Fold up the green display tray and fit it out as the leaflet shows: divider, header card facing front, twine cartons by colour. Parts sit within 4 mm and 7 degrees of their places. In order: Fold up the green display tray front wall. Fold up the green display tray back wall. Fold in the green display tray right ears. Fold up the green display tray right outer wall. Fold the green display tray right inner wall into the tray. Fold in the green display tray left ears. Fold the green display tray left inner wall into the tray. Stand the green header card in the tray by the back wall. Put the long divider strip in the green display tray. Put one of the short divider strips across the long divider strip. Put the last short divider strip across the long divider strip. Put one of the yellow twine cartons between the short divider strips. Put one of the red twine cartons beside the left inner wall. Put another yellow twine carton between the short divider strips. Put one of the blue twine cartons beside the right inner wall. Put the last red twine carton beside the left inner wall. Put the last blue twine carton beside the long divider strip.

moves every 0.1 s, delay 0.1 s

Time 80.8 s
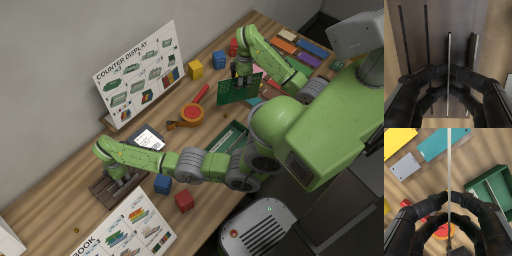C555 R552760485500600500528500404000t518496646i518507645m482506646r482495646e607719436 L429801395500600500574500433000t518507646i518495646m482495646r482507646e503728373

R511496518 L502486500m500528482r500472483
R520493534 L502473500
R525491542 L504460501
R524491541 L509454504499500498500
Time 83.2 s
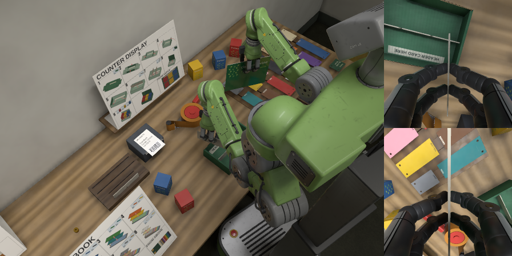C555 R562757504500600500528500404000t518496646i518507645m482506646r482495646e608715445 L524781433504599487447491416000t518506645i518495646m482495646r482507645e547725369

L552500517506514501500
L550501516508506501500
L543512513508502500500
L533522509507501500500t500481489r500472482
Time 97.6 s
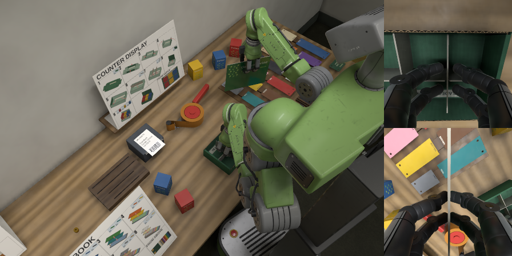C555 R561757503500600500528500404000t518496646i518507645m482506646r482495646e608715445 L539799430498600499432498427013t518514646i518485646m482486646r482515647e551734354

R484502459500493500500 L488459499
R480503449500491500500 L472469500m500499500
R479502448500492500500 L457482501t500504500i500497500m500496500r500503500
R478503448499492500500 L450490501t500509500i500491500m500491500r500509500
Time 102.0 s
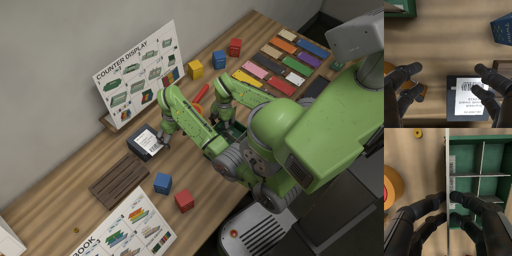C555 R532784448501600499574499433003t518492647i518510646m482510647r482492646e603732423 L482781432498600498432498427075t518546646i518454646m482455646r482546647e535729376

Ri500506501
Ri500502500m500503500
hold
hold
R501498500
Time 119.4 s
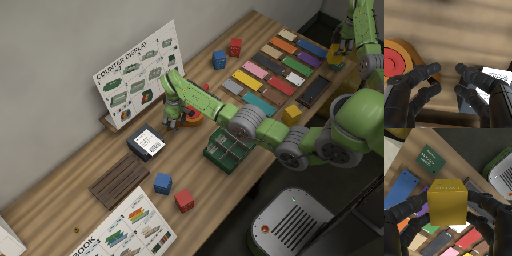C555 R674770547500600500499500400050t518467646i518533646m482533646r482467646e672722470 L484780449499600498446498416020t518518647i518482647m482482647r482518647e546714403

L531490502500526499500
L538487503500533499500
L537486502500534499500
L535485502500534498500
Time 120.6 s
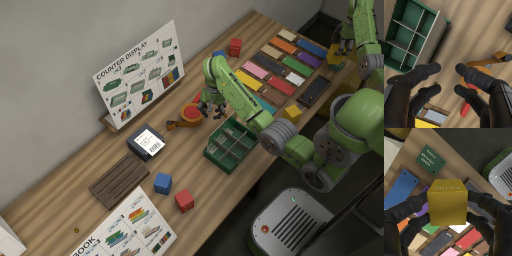C555 R674771547500600500499500400050t518467646i518533646m482533646r482467646e672722471 L523764451499600500405499530020t518518647i518482647m482482647r482518647e572721394

L531505483500532499500e521504480
L519504487499520499500e513503488
L507502494499508499500e503501498
Le499499502
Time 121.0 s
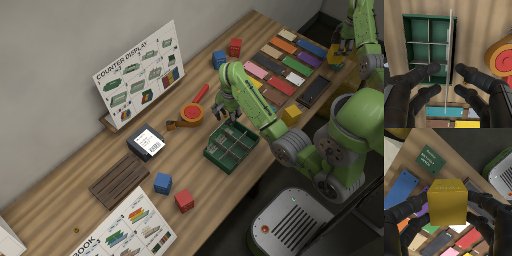C555 R674770547500600500499500400050t518467646i518533646m482533646r482467646e672722471 L535765445499600500425499566020t518518647i518482647m482482647r482518647e581724386

L500500500500500499500
L500500499
L500500498
L500505497501501500500
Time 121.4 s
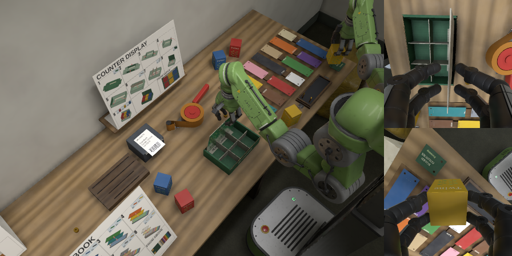C555 R674771547500600500499500400050t518467646i518533646m482533646r482467646e672722471 L535765445500600500426500567020t518518647i518482647m482482647r482518647e581724386

L500510498501502500500
L499517499
L499522500
L498525500
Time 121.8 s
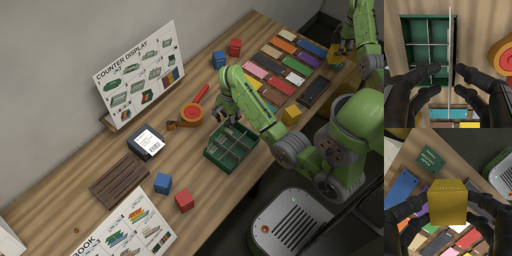C555 R674770547500600500499500400050t518467646i518533646m482533646r482467646e672722471 L535769445500600500427500568020t518518647i518482647m482482647r482518647e581726386

L498524500
L499524500
L499522500
L495514503
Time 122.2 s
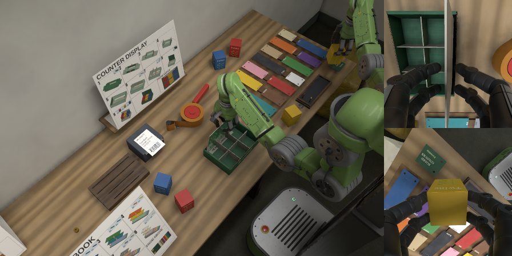C555 R674771547500600500499500400050t518467646i518533646m482533646r482467646e672722471 L534781446500600500427500568020t518518647i518482647m482482647r482518647e581733386

L492504505
L495499504
hold
hold
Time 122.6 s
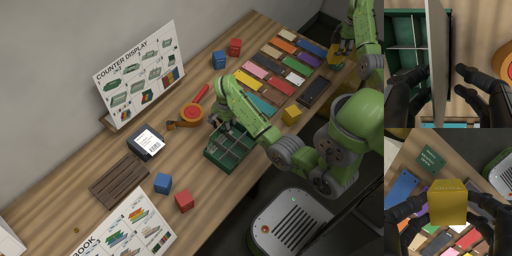C555 R674771547500600500499500400050t518467646i518533646m482533646r482467646e672722471 L532783448500600500427500568020t518518647i518482647m482482647r482518647e579733387

L500499498t500497500i500503500m500503500r500497500
Lt500495500i500505500m500505500r500495500
Lt500495500m500505500
Lt500495500i500505500m500505500r500495500
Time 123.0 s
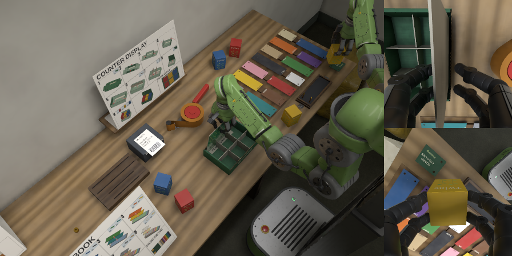C555 R674770547500600500499500400050t518467646i518533646m482533646r482467646e672722471 L532783448500600500427500568016t518515647i518484647m482484647r482516647e579733387

L500500499t500495500i500505500m500505500r500495500
Lt500495500i500505500m500505500r500495500
Lt500495500i500505500m500505500r500495500
Lt500495500i500505500m500505500r500495500
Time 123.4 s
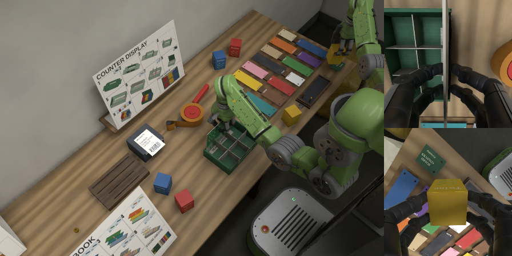C555 R674771547500600500499500400050t518467646i518533646m482533646r482467646e672722471 L532783448500600500427500568004t518509647i518489647m482490647r482510647e579733387

Li500505500m500505500r500495500
L500497498t500492496i500512494m500512494r500489494
L500496499500500499500t500485491i500523486m500523486r500478487
L499496500499500499500t500479486i500531479m500531479r500470479
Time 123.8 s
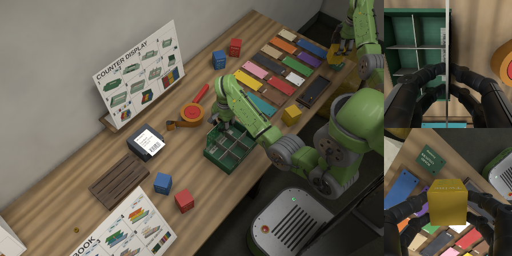C555 R674770547500600500499500400050t518467646i518533646m482533646r482467646e672722471 L532783447500600500427500568000t518506647i518493647m482493647r482507647e579732388

L498498500499500498500i500530481m500529481r500471481
L499502500t500480488i500529482
L500506499t500485492i500522487m500522487r500478488
Lt500495498i500508497m500508497r500492497
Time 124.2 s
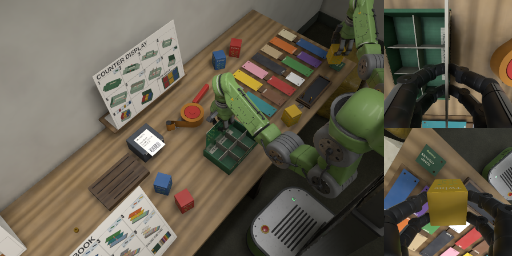C555 R674771547500600500499500400050t518467646i518533646m482533646r482467646e672722471 L532783448502600499427502568000t518505645i518494646m482494646r482506646e578732389

L500501499t500501500i500499500m500499500r500501500
Lt500501500i500499500m500499500r500501500
Lt500502500i500499500m500499500r500502500
Lt500502500i500498500m500498500
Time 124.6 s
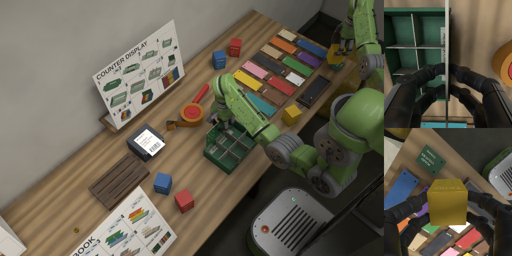C555 R674770547500600500499500400050t518467646i518533646m482533646r482467646e672722471 L532784448502600499427502568000t518507646i518491646m482492647r482508646e578732389

Lt500506500i500495500m500494500r500506500
Lt500507500i500493500m500492500r500507500
Lm500494500
L500499498
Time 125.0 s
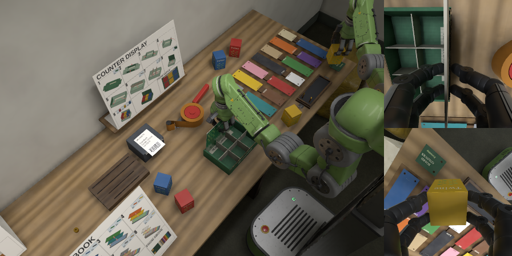C555 R674771547500600500499500400050t518467646i518533646m482533646r482467646e672722471 L532784448502600499427502568011t518514646i518486646m482486646r482513646e578732389

L500498498
L499494499t500501500
L498489500
L498485501
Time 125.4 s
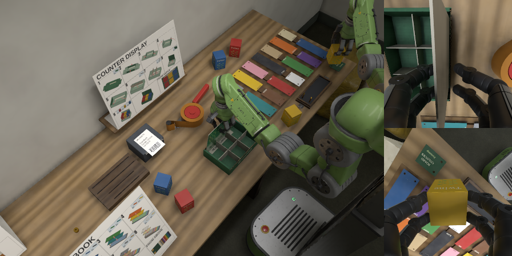C555 R674770547500600500499500400050t518467646i518533646m482533646r482467646e672722471 L532783448502600499427502568015t518515646i518484646m482484647r482516646e578732389

L498483501
L498483501
L498485500
L498487500
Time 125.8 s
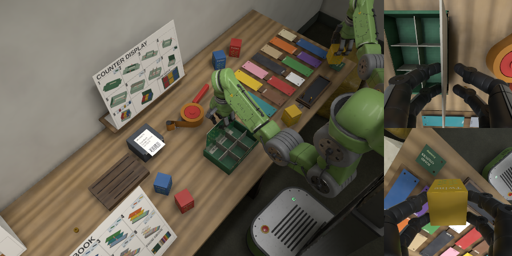C555 R674770547500600500499500400050t518467646i518533646m482533646r482467646e672722471 L531777449502600499427502568016t518516646i518484646m482484647r482516646e577729390

L499488499
L501485498
L502480497
L501478497
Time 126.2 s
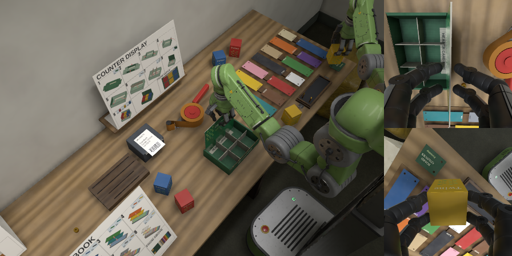C555 R674771547500600500499500400050t518467646i518533646m482533646r482467646e672722471 L530770449502600499427502568016t518516646i518484646m482484647r482516646e577724391

L501482498
L500489499
hold
hold
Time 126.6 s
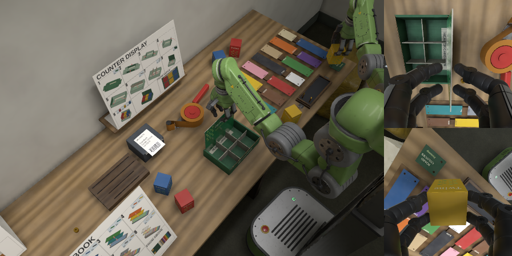C555 R674770547500600500499500400050t518467646i518533646m482533646r482467646e672722471 L531764449502600499427502568016t518516646i518484646m482484647r482516646e576721391

L500500498
L500501498
L498506500500501501500
L497513501501501502500
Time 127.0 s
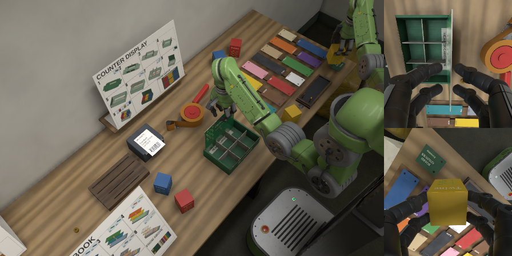C555 R674771547500600500499500400050t518467646i518533646m482533646r482467646e672722471 L531764449502600499427502568016t518516646i518484646m482484647r482516646e576721391

L498520500501500502500
L500523499
L501524498
L501524497
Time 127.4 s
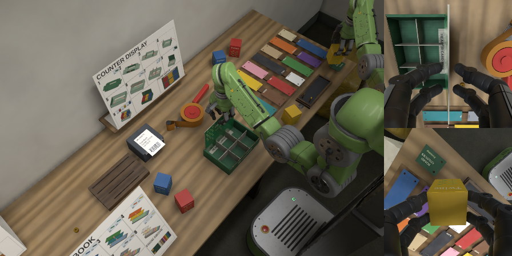C555 R674771547500600500499500400050t518467646i518533646m482533646r482467646e672722471 L530772450500600499427500569016t518516646i518484646m482484647r482516646e577726391

L501525497
L502523497
L504514495
L506504492
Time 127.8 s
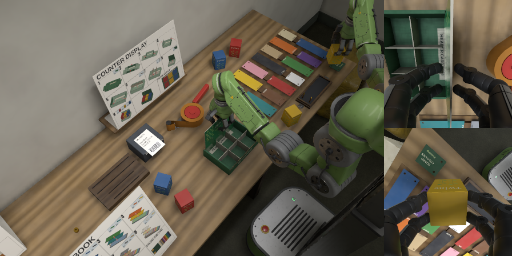C555 R674770547500600500499500400050t518467646i518533646m482533646r482467646e672722471 L530782449500600499427500569016t518516646i518484646m482484647r482516646e578731389

L505499494
hold
hold
Lt500498500i500503500m500503500r500498500
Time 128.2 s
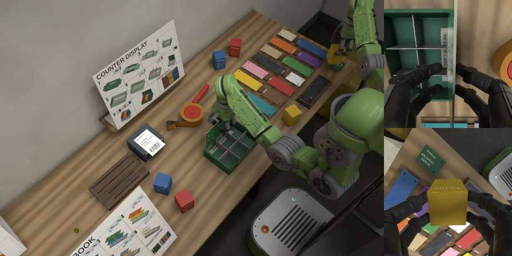C555 R674770547500600500499500400050t518467646i518533646m482533646r482467646e672722471 L532783447500600500427500569016t518516646i518484646m482484647r482516646e580733387

Lt500496500i500505500m500505500r500496500
L500500498r500496500
Lt500496500i500505500m500505500r500496500
Lt500496500i500505500m500505500r500495500
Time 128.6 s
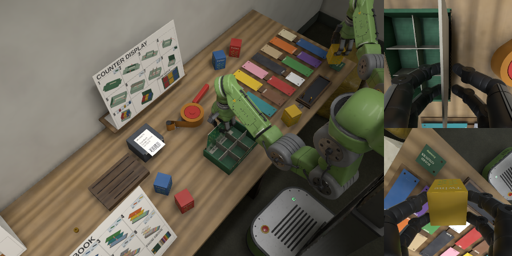C555 R674771547500600500499500400050t518467646i518533646m482533646r482467646e672722471 L532783448500600500427500569009t518513646i518488647m482488647r482513646e579733387

Lt500496500i500505500m500505500
Rt500511498 Lt500496500i500505500m500505500r500495500
Lt500496500i500505500m500504500r500495500
Lt500501500i500502499m500502499r500499499
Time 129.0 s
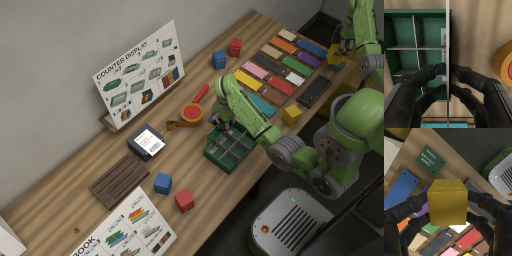C555 R674770547500600500499500400050t518467646i518533646m482533646r482467646e672722471 L532783447500600500427500569000t518508646i518492647m482493647r482509647e579733387

Lt500493496i500513493m500513493r500487493
Lt500485491i500525485m500524485r500476486
Lt500478487i500530480m500530480r500469480
Lt500480489i500529482r500470482
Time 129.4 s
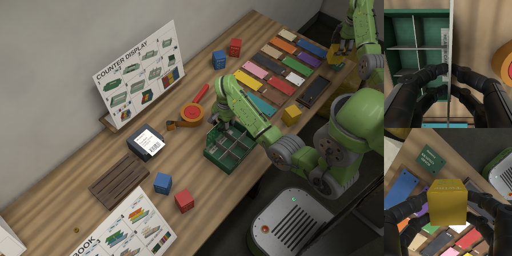C555 R674771547500600500499500400050t518467646i518533646m482533646r482467646e672722471 L532783447500600500427500569000t518507646i518494646m482495646r482508646e579733387

L500497499m500529482
L500496499
L500496498
L500498498
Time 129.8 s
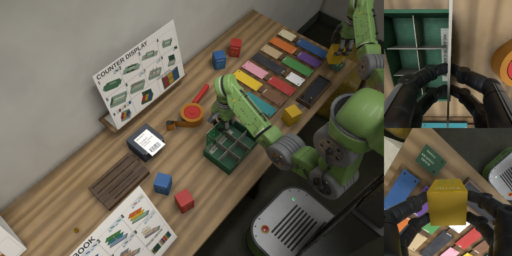C555 R674770547500600500499500400050t518467646i518533646m482533646r482467646e672722471 L532783447500600500427500569000t518507645i518495646m482495646r482507645e579732387

L500499499
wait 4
L500500499
hold
hold
L500499499
hold
L499499499499500499500t500486492i500521488m500522487r500478488
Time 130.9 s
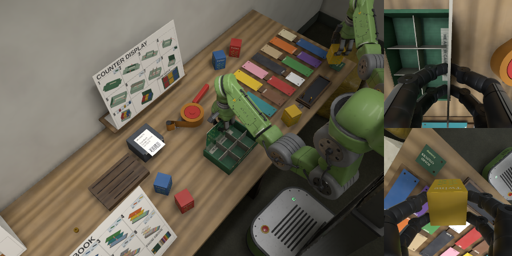C555 R674770547500600500499500400050t518467646i518533646m482533646r482467646e672722471 L532782448500600500427500569000t518507645i518495646m482495646r482507645e579732388

L498500500498501498500t500489495i500516492m500517492r500483492
L497500501498501498500t500492496i500512494m500513494r500487494
L498502500t500494498i500509496m500510496r500490496
Lt500495498i500507497m500508497r500492497
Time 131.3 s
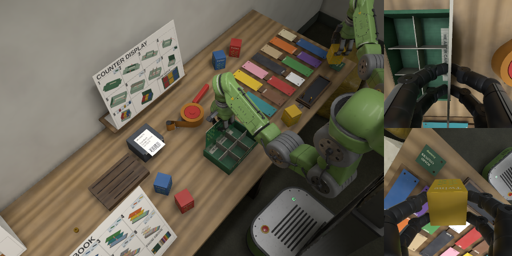C555 R674770547500600500499500400050t518467646i518533646m482533646r482467646e672722471 L532783448502600497428503569000t518507645i518494646m482495646r482507646e578731390

L500501498t500496499i500506498m500506498r500494498
Lt500498499i500503499m500504499r500496499
Lt500499500i500501500m500501500r500499500
Lt500500499i500500499m500500499r500500499
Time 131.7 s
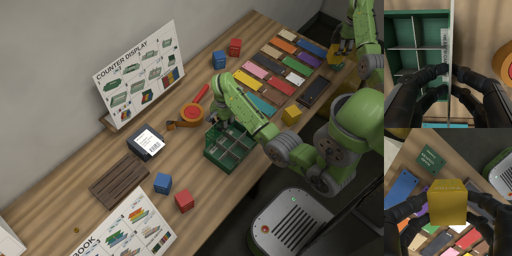C555 R674770547500600500499500400050t518467646i518533646m482533646r482467646e672722471 L531783448502600497428504569000t518508646i518493646m482494647r482508647e578731390

Lt500501499i500499499m500499499r500501499
Lt500502499i500498499m500498499r500502499
Lt500503500i500497500m500497500r500503500
Lt500505500i500494500m500493500r500505500
